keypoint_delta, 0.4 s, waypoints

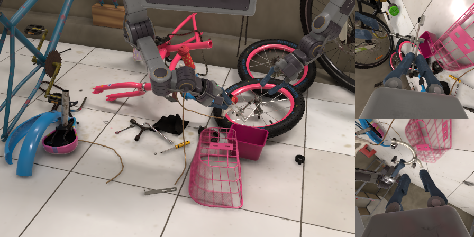R 297 612 1116, -70 69 -21, 71 64 -28, 20. L 163 661 1092, 74 61 27, -60 79 -11, 2. Base. Camera 952, 1 55 83, 100 -2 0

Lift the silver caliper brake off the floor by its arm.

R493502496505506501499499504 L500500500503496500498503499 B500500500
